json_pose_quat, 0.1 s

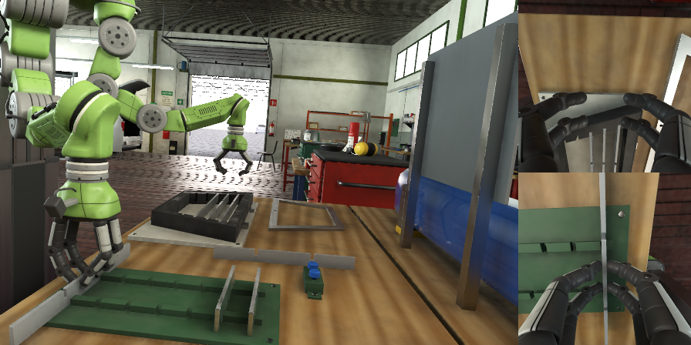R 336 -438 37, 1 0 -100, -100 1 -1, 3, tips 18 -9 147, 18 10 147, -18 9 147, -18 -9 147. L 450 383 101, 0 0 -100, 100 0 0, 46, tips 18 31 131, 18 -31 131, -18 -31 131, -18 31 131. Base. Camera 633 -995 288, -6 99 -12, 99 7 8
{"right": {"position": [0.336, -0.438, 0.037], "rotation": [0.001, -0.705, 0.709, -0.003], "gripper": 0.003, "thumb": [0.018, -0.009, 0.147], "index": [0.018, 0.010, 0.147], "middle": [-0.018, 0.009, 0.147], "ring": [-0.018, -0.009, 0.147]}, "left": {"position": [0.450, 0.383, 0.101], "rotation": [0.002, -0.706, -0.708, -0.002], "gripper": 0.046, "thumb": [0.018, 0.031, 0.131], "index": [0.018, -0.031, 0.131], "middle": [-0.018, -0.031, 0.131], "ring": [-0.018, 0.031, 0.131]}, "base": [0.000, 0.000, 0.000]}

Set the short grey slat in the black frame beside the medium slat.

{"right": {"position": [0.337, -0.439, 0.041], "rotation": [0.001, -0.705, 0.709, -0.004], "gripper": 0.000, "thumb": [0.018, 0.006, 0.140], "index": [0.018, -0.010, 0.137], "middle": [-0.018, -0.012, 0.136], "ring": [-0.018, 0.011, 0.137]}}
